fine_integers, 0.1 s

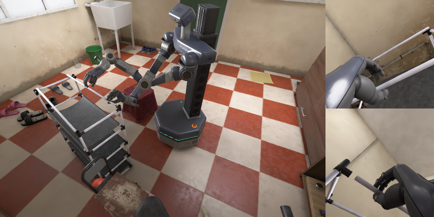R 607 223 731, 78 61 13, -14 -3 99, 7, tips 15 35 124, 24 57 126, 6 57 125, -10 43 56, -22 42 51. L 728 61 765, 43 23 -87, -62 -63 -47, 32, tips 15 -23 125, 24 -70 126, 6 -70 125, -10 -40 66, -22 -39 59. Base. Camera 493 1088 1392, -20 -72 -67, -97 26 1
60740,22339,73055,7047,15581,17206,691,1494,3505,12410,2403,5675,12563,636,5717,12495,-970,4250,5610,-2172,4159,5117,72798,6148,76512,-24844,10755,-4366,3172,1478,-2327,12483,2417,-6997,12555,578,-7001,12515,-987,-3963,6556,-2151,-3909,5939,0,0,0

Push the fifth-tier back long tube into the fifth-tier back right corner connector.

60724,22345,73068,7033,15583,17198,0,1694,5505,11710,2103,4475,12063,578,4932,12159,-981,4275,5597,-2139,4160,5113,71257,6945,79232,-24966,10734,-4565,3177,1467,-2340,12482,2414,-7005,12554,574,-7002,12590,-990,-3970,6560,-2132,-3900,5949,1,1,-1
